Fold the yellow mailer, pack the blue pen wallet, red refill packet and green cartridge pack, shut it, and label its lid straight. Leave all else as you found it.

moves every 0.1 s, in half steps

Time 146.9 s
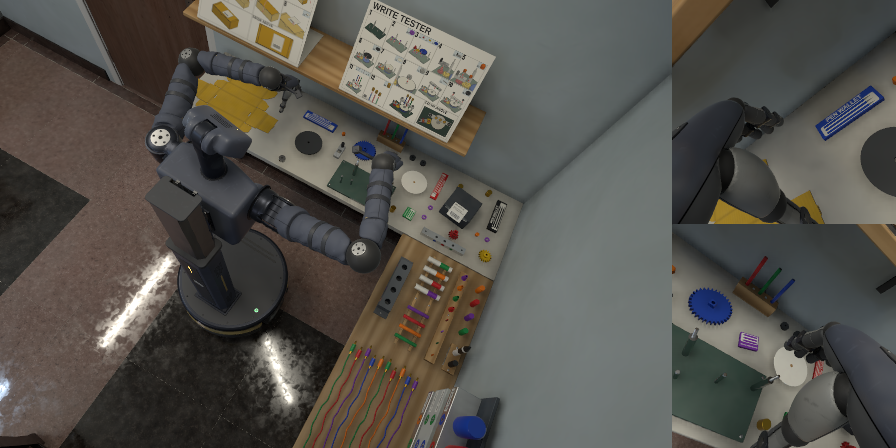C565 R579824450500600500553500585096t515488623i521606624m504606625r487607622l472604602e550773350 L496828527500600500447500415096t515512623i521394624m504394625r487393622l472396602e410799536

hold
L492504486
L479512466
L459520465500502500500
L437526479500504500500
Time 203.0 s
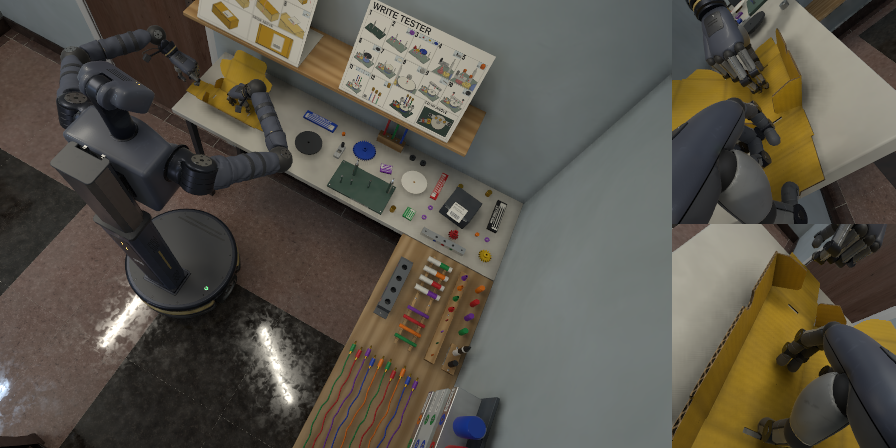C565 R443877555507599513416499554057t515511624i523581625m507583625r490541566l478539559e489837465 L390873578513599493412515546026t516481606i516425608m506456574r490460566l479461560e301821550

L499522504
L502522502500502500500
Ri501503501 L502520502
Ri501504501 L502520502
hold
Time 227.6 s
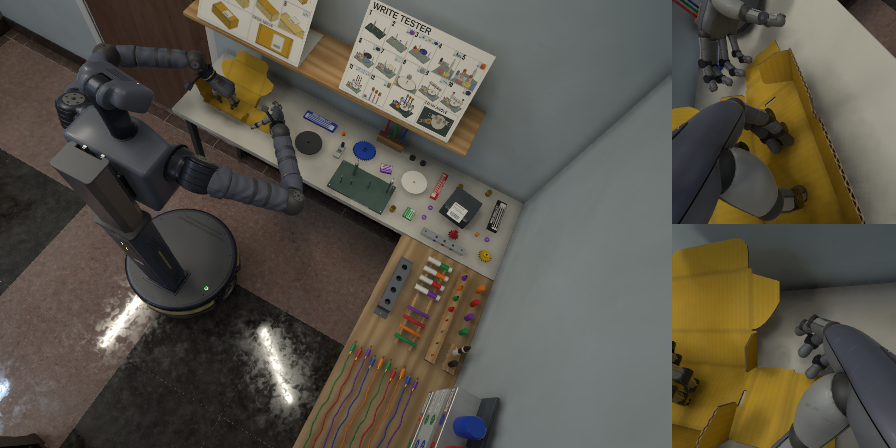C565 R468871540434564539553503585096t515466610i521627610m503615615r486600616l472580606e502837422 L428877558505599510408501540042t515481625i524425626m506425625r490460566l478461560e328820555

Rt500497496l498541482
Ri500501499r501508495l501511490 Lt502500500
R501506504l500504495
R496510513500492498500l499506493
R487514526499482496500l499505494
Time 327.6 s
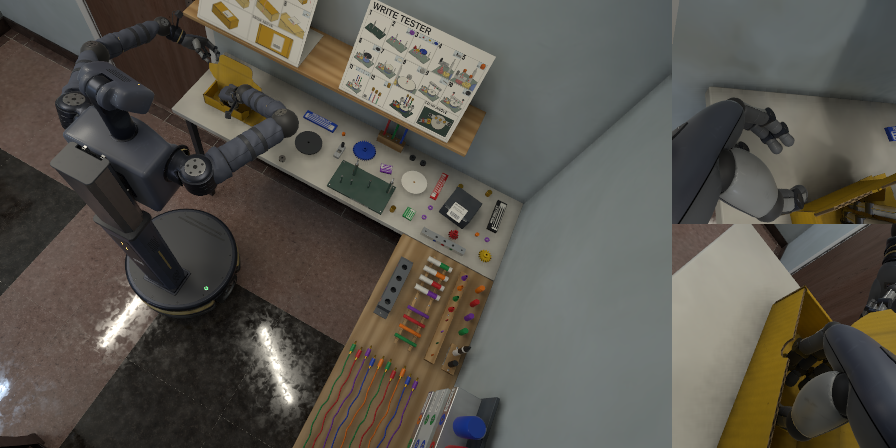C565 R434877555508597524415494553023t513527624i521565625m504565625r487566622l472568609e493796475 L412859601564537433444463426041t515481624i524425625m506425625r490460566l479461560e318818555

R504530501t503501501
hold
R504530501498500500500 L511504498500498502500
R504530501496500499500t504501501e492506509 L525504484500496502500
R504530501496500499500e495508507 L524502476e484504497
R504530501e497514504 L513502472498498500500e474506496
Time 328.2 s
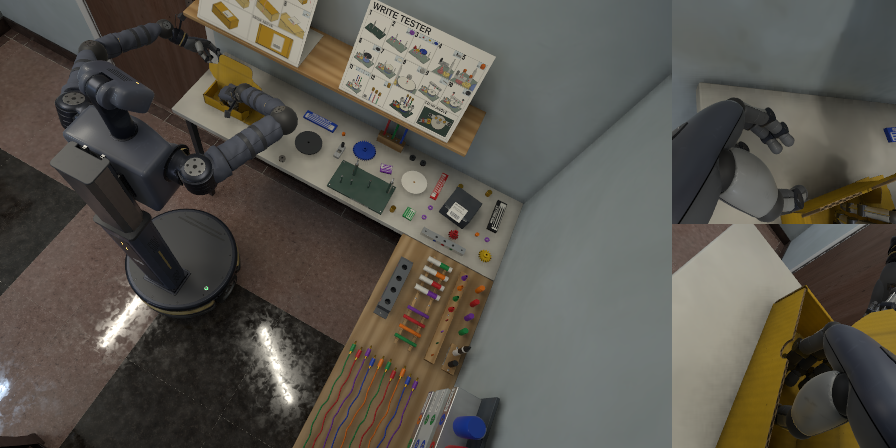C565 R434877555510597523415496553023t514527625i521565625m504565625r487566622l472568609e491794477 L415858597565538434445463425041t515481624i524425625m506425625r490460566l479461560e316818555

Rt504501500i500501500 L501500472
Rt505501500 L490496474
L488498476
L488500474500500500500
L491502470t500503500
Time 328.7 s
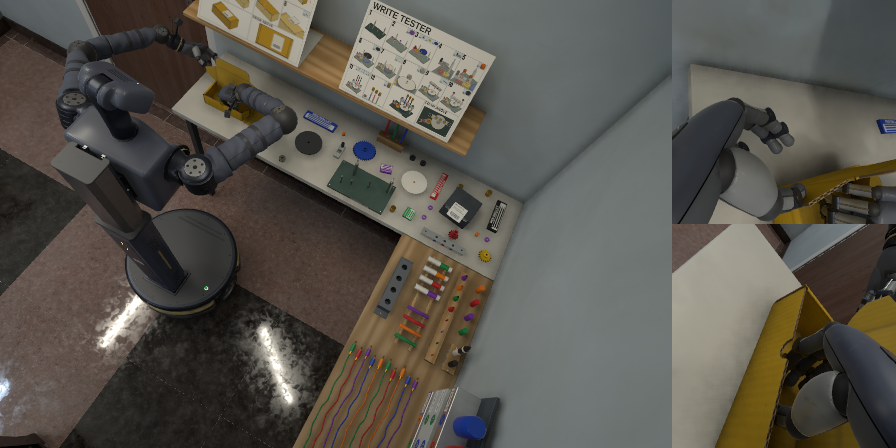C565 R434877555510597523415496553023t514527624i521565625m504565625r487566622l472568609e491794477 L413857589565538434446463425039t515479624i524425625m506425625r490460566l479461560e307817553

Rt505502500i500501501 L497504469
L505506470t500505500
L513506472t500506501
Rt506503500i500502501 L520502475i500501500m500501500
L525500482t501506501
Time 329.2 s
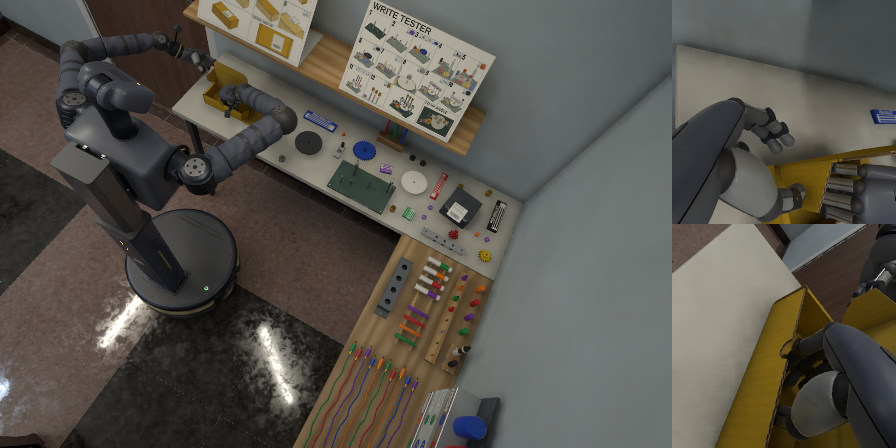C565 R434877555510597524415496553023t514527624i521565625m504565625r487566622l472568609e492794477 L414857580565538434446463425040t514480624i524425625m506425625r490460566l479461560e303816552

Ri500503501 L528500489t501500500i499500500e515490507
L526500492t501492499i499502500m500503499r500500498l500500499
Rt506504500 L523500494t501486498i499505500m500505499r500500497l501500497
Rt507504500 L519502497t502483497i500507499m500507498r500500497
Ri500503501 L516502503t501492498i500504499m500504499r500500497l501499497
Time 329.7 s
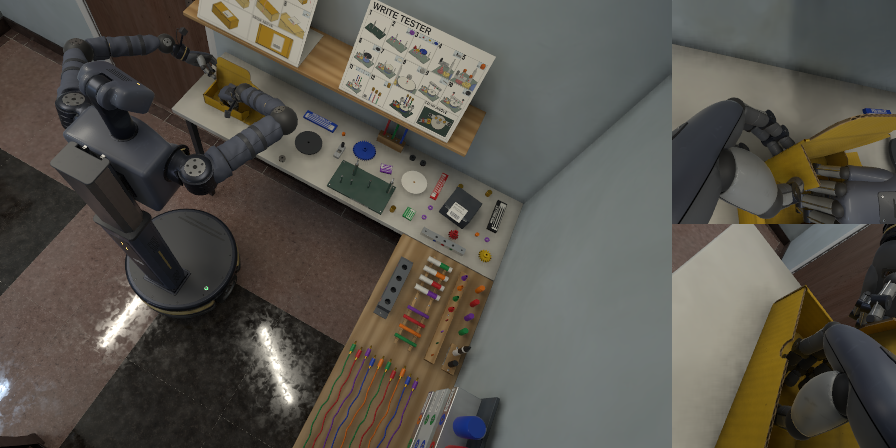C565 R434877555510597524415496553023t514527624i521565625m504565625r487566622l472568609e492794477 L420856577565538434445463425026t515471623i523431625m506430624r490460564l479461557e306815553

L515502505t500501500i500499500m500501500r500500497
Ri500504501 L515500505t499501500i500500501m500503500r500500497l500500498
L516498503t500499500m500502500r500499498l500500498
L515500505t501498500
Rt508504500 L513502506t501497500i500502499m500501500r500499499l500499499
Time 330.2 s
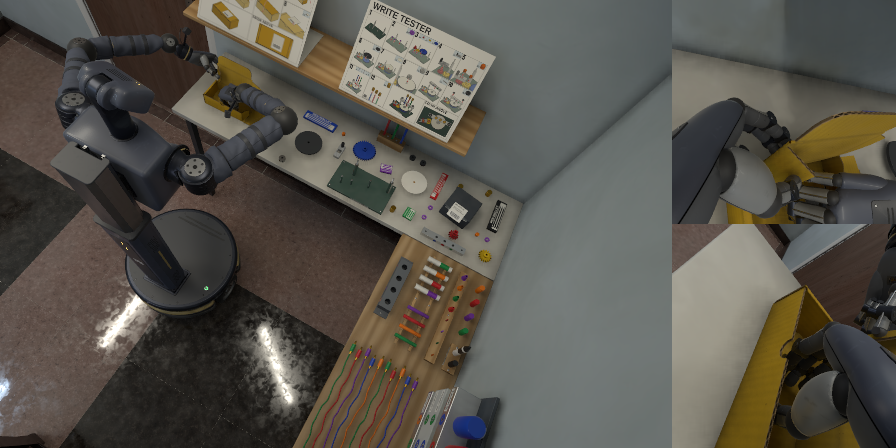C565 R434877555510597524415496553023t514527624i521565625m504565625r487566622l472568609e492794476 L423856577565538434446463425023t514470623i523432625m506432624r490459560l479460554e309814554

L511502506t501496500i500502499m500502500r500499498l500499499
L511502506t501495500i500503500m500503500l500499498
Rt508504500 Li500502500r499499498
Ri500503500 L505504505t502495499i500503500m500503500r499499498
Lt501495499i500503500m500504500l500500499
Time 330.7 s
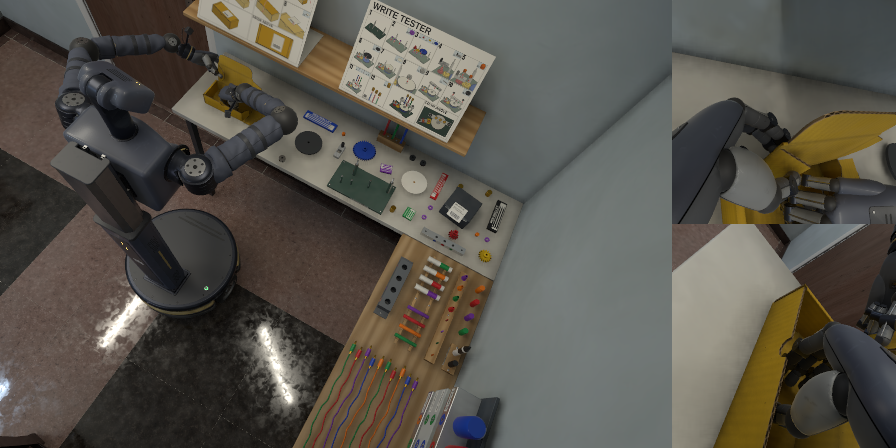C565 R434877555510597524415496553023t515528625i521567626m504565625r487566622l472568609e492794477 L425855577565538434446463425016t515466623i523436625m506435624r490458557l478459552e311814554

Lt501495499i500503500r500499498
Lt501498500
Ri500501500 Lm500503499
Ri501500500 L501502504t501497499i500502499m500504499
Rt507502500 Lt500498500i500501500m500502500
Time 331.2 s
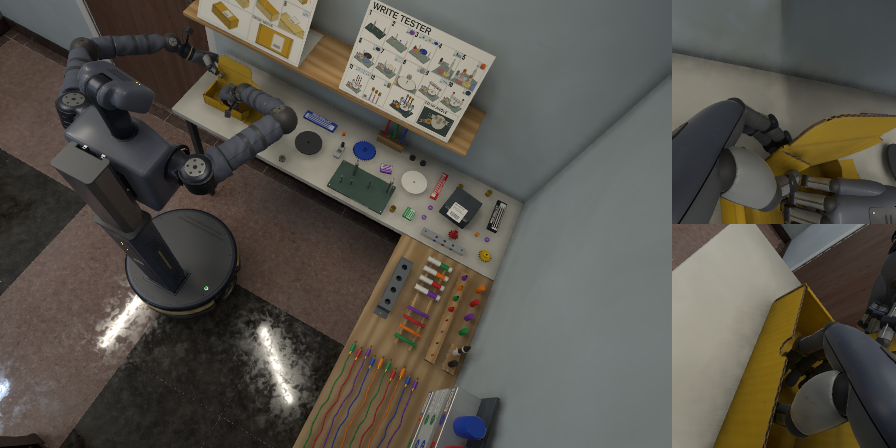C565 R434877555511597523415497553023t515529624i521568625m504565625r487566622l472568609e491794477 L425855577565538434446463425012t515465623i523438624m507437624r490457556l478459551e311814554

Lt500497500m500503500
Ri500499501 Lt501496499i500501500m500503499
hold
Ri500499500 Lt501493498i500503499m499505498
Ri500499500 Lt501492498i500504499m499506498
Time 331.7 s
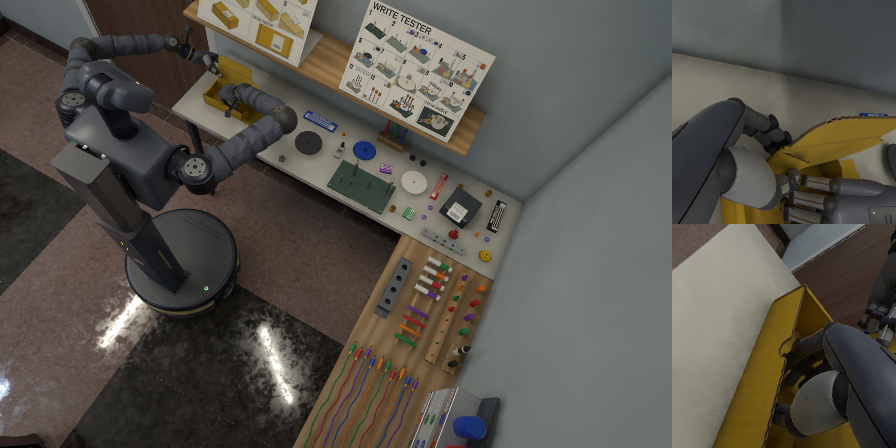C565 R434877556510597524415496553023t516528625i521566626m504565625r487566622l472568609e491794477 L425855577565538434446463425010t515463623i523439625m507438625r490457556l478459551e311814554

Rt506503500 Lt501490496i499505498m499507497
Lt501490496i499505499m500508497
Lt501488495i499505498m500509496
Lt502486494i499506498m500510496
Ri499498499 Lt502483493i499507497m499510495
Rt505503499 L497504506t502484493
L495504505i499508497m499512495
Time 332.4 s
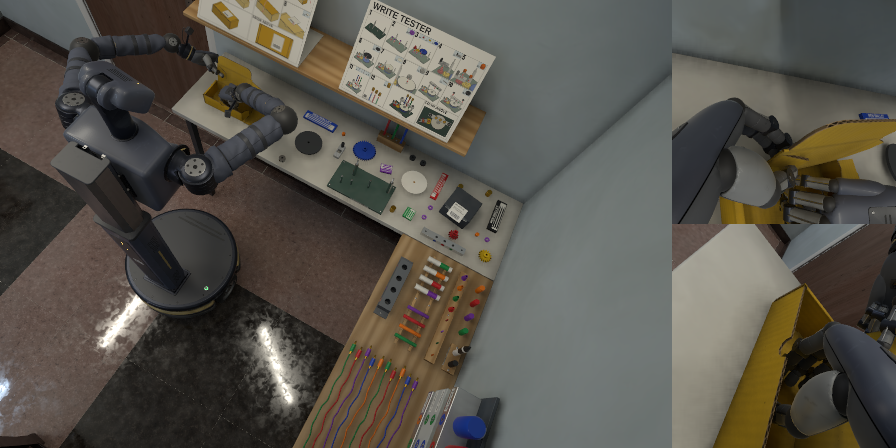C565 R434877555511597523415496553022t515529624i521565625m504565625r487566622l472568609e491794477 L425855577565538434446463425004t515459622i523442624m506440624r490457556l478459551e311814554

Ri500501500 L493504505t502486495i499507499m500511496
L491506505t501490497i499504499m500508497
Rt503500501 L491506507t500497499i500501499m500503499
Rt501504500i500499500m500499500 L491506507t500499499i500501499m499501499
Rt501508498i500496499m500497499 L486506508t500500499i500499499m499500499
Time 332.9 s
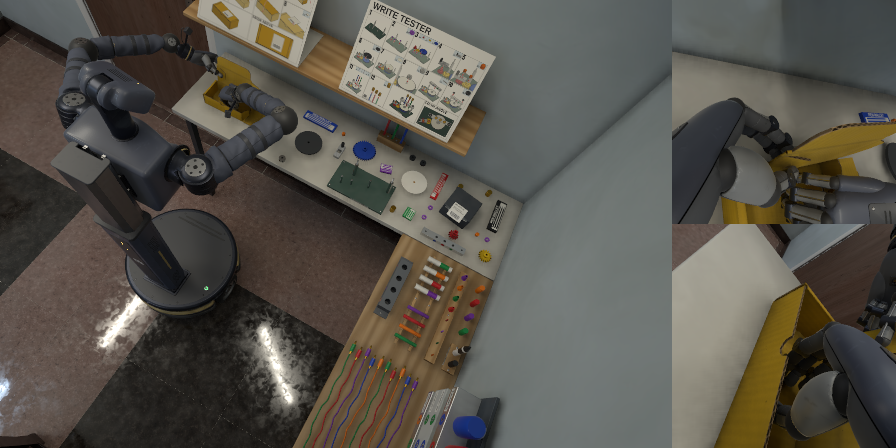C565 R434877555510597523416496553021t515529624i520565625m504565625r487566622l472568609e491794477 L424855577565538434446463425006t515461623i523442624m506439625r490457556l478459551e309814554

Rt501511498i500495499 L482506511t500501499i500498500m500499499
Rt501510498 L470508521t500503500i500497500m500498499
R503524496t502505499 L455506529t500498499i500501500m500502499
R505512495498500502500t502500500i501500501m500501500 L442502529506506503500t501503502i501496502m500500501r500502510l501502508e467496490
R505494495498498502500t501497501i501501501 L438498520515512505500t501497500i500500501m500502500r500502509l501502507e467488492
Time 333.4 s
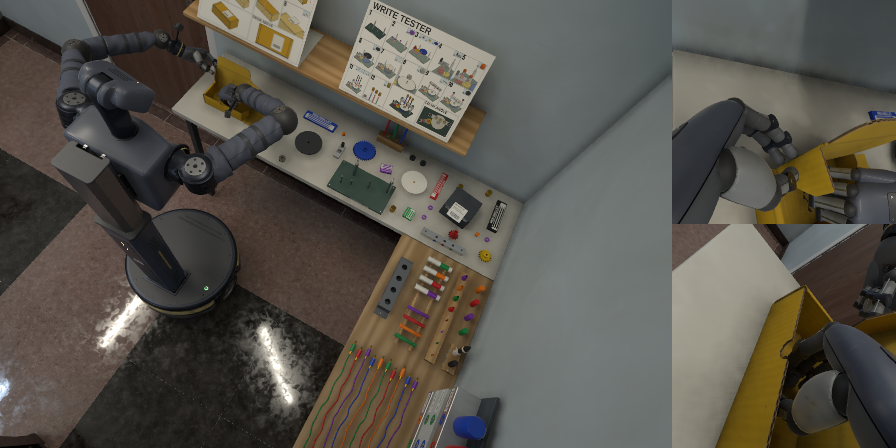C565 R433877556509597524415495553010t515537622i520561623m504563624r487566622l472568609e492795476 L415856582565538434446463425009t515462622i523440624m506438624r490458556l478459552e303815552

R505468493499500504500t500496501i501502501m500502500 L449492489527522509500t500506502i500499501m501500501r500501508l501501507e465476492
R506440491501502506500t499488502i501508501m500506501r500504500l500504500 L462488459538530513500r500500502l500500502
R517426483498504510500t500482502i500515501m500513501r500511500l500512500 L467484444544534514500r500500501l500500501
R537430474496502511500 L469484442544534514500
R561454464494498511500r500507500e542514432 L473488445542534513500
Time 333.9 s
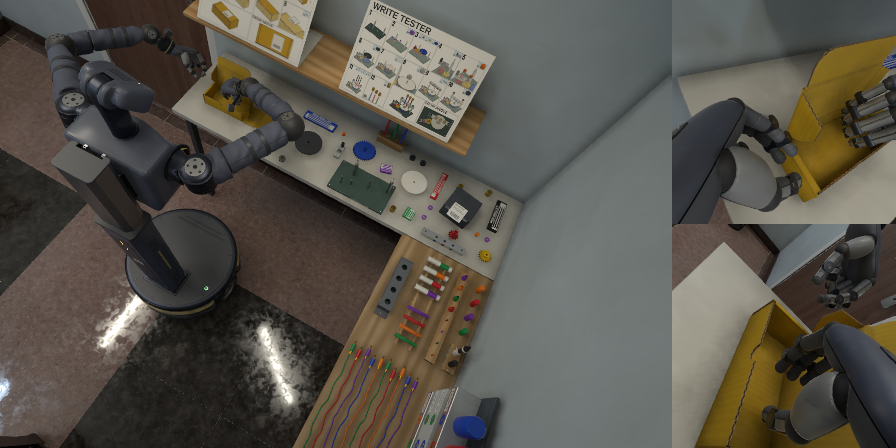C565 R438863552502597522417489554040t515520625i521575625m504575625r487575622l472578609e499792467 L401854573541568439428482432016t515468624i523438625m507438625r490459566l479461559e293807550

R579480455492494511500e541526426 L477490445543534511500
R587492454492492511500m500501500e534534431 L490494450543536509500
R585494454492492511500e527532438 L506496454543536507500
R569496461492492509500e516520454 L523502461544536503500
R549498474493494507500 L536508468543536499500
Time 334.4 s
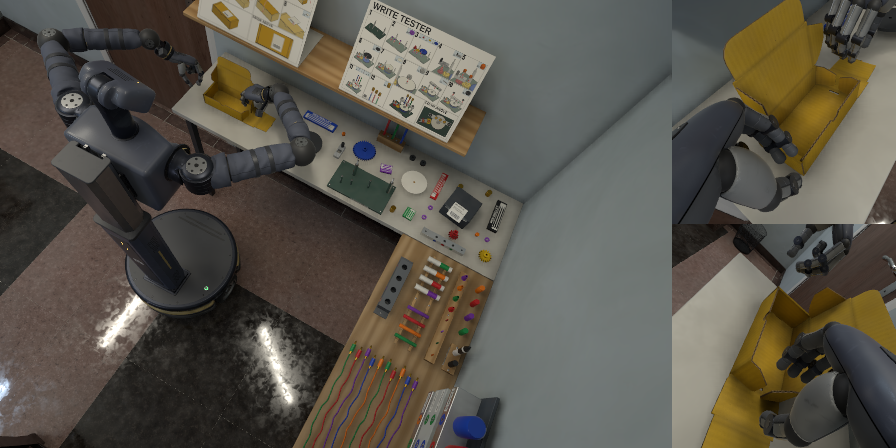C565 R459859539491598515415484550045t515517625i521577625m504577625r487578622l472580609e507799449 L399854561518591464410500456016t515468624i523438625m507438625r490459566l479461560e291802549

R524498488 L545510471541536499500
L549510472541538497500
R500500500 L549512472543538497500
L549512472543536497500
L550510480539534496500e544496516
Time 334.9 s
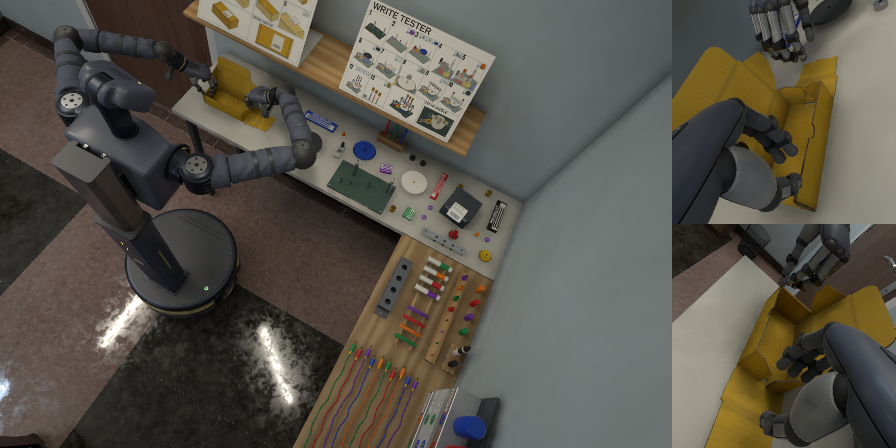C565 R462859538490599514414484549046t515517625i521577625m504577625r487578622l472580609e508800447 L412857554513599498401513493016t515468624i523438625m507438625r490459566l479461560e303802554

Re498506500 L550514492535534496500t500504500i500496500m500497500e548496514
L550520515527530498500
L549528533520526501500
R500504500 L532550526515520507500
L514562513514514511500
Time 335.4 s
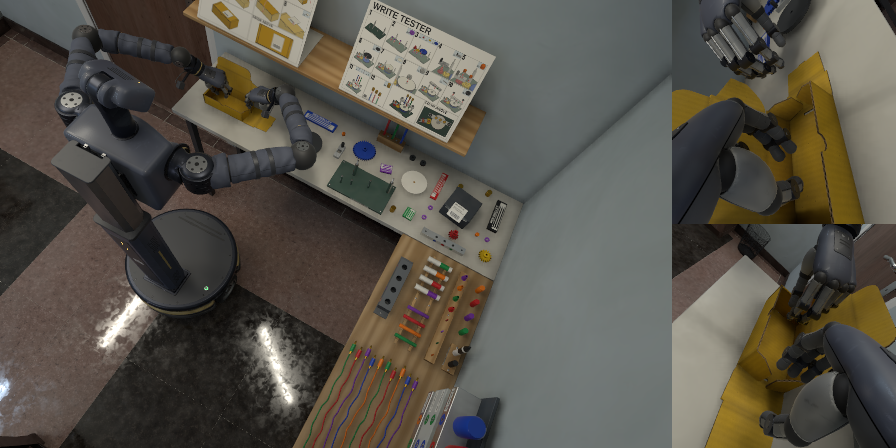C565 R462859538490599513414484549046t515517625i521577625m504577625r487578622l472580609e508801447 L425864559514597518403510523023t514472624i523434625m507435625r490459566l479461560e318803557

L503558505512510510500
L502544502509506508500
L500538500
L500534500
L500530500e502508500
